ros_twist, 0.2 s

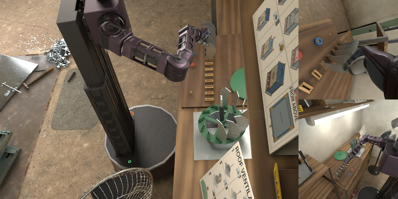R 470 7 127, 49 -6 -87, 11 99 0, 0, tips 13 33 104, 14 43 105, 6 37 56, -8 34 50, -18 33 45. Base. Camera 379 -1284 1356, -13 62 -77, 98 -2 -18

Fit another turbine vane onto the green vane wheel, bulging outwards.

twist: {linear: {x: 0.002, y: 0.001, z: 0.023}, angular: {x: 0.00, y: 0.00, z: 0.00}}
gripper: {position: 0.000}
thumb: {thumb_x: 0.000, thumb_y: 0.000, thumb_z: 0.000}
index: {index_x: 0.000, index_y: 0.000, index_z: 0.000}
middle: {middle_x: 0.000, middle_y: 0.000, middle_z: 0.000}
ring: {ring_x: 0.000, ring_y: 0.000, ring_z: 0.000}
little: {little_x: 0.000, little_y: 0.000, little_z: 0.000}
cmd_vel: {linear: {x: 0.000, y: 0.000}, angular: {z: 0.00}}
